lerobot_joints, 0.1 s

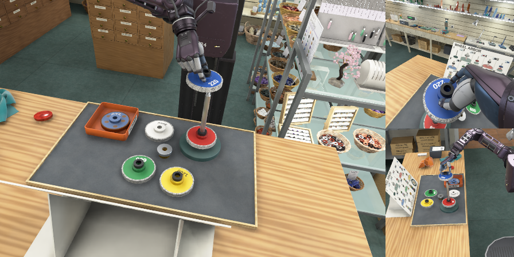R joints 122 34 -103 101 88 -52 86, 541 11 289, 1 51 -86, 100 -2 0, 22, tips 14 16 104, 13 62 105, 5 38 52, -9 36 47, -18 35 43. Torso joints 655. Base. Camera 1192 36 661, -75 -4 -66, -14 99 10
{"j1.pos": 121.6, "j2.pos": 33.8, "j3.pos": -103.2, "j4.pos": 101.2, "j5.pos": 87.5, "j6.pos": -51.9, "j7.pos": 86.3, "grip.pos": 27, "thumb_x.pos": 14.0, "thumb_y.pos": 15.8, "thumb_z.pos": 104.3, "index_x.pos": 12.9, "index_y.pos": 62.0, "index_z.pos": 105.3, "middle_x.pos": 5.3, "middle_y.pos": 38.3, "middle_z.pos": 52.4, "ring_x.pos": -8.7, "ring_y.pos": 35.8, "ring_z.pos": 46.9, "little_x.pos": -18.3, "little_y.pos": 34.7, "little_z.pos": 42.9, "t1.pos": 655.1, "forward.pos": 0.0, "left.pos": 0.0, "turn_left.pos": 0.0}

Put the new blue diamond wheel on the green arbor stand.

{"j1.pos": 120.5, "j2.pos": 32.5, "j3.pos": -103.5, "j4.pos": 102.8, "j5.pos": 85.3, "j6.pos": -50.5, "j7.pos": 88.6, "grip.pos": 8, "thumb_x.pos": 16.1, "thumb_y.pos": 35.6, "thumb_z.pos": 99.3, "index_x.pos": 15.2, "index_y.pos": 42.5, "index_z.pos": 100.3, "middle_x.pos": 5.3, "middle_y.pos": 38.3, "middle_z.pos": 52.4, "ring_x.pos": -8.8, "ring_y.pos": 36.0, "ring_z.pos": 46.6, "little_x.pos": -18.0, "little_y.pos": 34.7, "little_z.pos": 42.9, "t1.pos": 654.9, "forward.pos": 0.0, "left.pos": 0.1, "turn_left.pos": 0.0}
